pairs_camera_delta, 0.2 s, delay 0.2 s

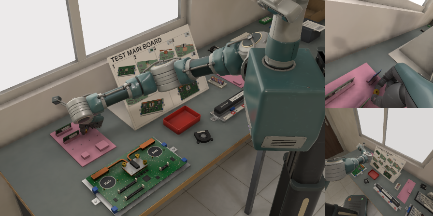R -295 83 1463, -25 71 66, 39 -55 74, 3, tips 15 33 125, 16 58 126, 6 44 71, -10 41 62, -21 40 56. Base. Camera 1802, 0 -78 -63

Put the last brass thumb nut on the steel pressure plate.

position x=+0 y=-2 z=-2 grip=-3 thumb thumb_x=+1 thumb_y=+13 thumb_z=-4 index index_x=+2 index_y=-11 index_z=-4 middle middle_x=+0 middle_y=+0 middle_z=-4 ring ring_x=+0 ring_y=+0 ring_z=-4 little little_x=+0 little_y=+0 little_z=-2 | base forward=+0 left=+0 turn_left=+0.0
